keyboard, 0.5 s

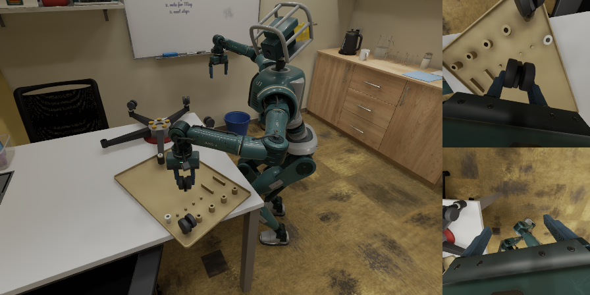R -21 501 1600, -1 100 0, 77 1 63, 110. L -136 607 681, 0 100 0, -100 0 -4, 43. Base. Camera 733, 0 56 83, 100 1 0

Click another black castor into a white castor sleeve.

L> a65 r14 w102 k1 e54 j1 x10
